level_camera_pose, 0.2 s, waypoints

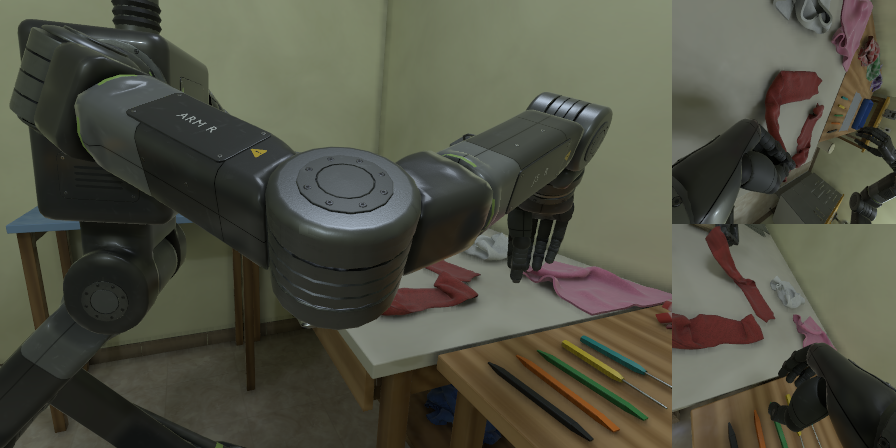R 272 197 521, 0 100 0, 42 0 91, 37, tips 15 21 124, 21 73 125, 4 73 125, -12 73 122, -28 75 109. L 105 215 949, -8 -13 -99, -44 -88 16, 0, tips 12 -47 120, 21 -45 124, 2 -50 127, -13 -47 122, -27 -49 109. Base. Camera 1139, 1 26 96, 100 -4 0
R568549380500600500542500591037t500500500i500500500m500500500r500500500l500500500 L526554487492487401456412516000t500500500i500500500m500500500r500500500l500500500 B500500500

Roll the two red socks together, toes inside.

R568549380500600500542500591036m500499500r500499500 L525555487489502401452412503001t506481490i498515492m503512493 B501500500
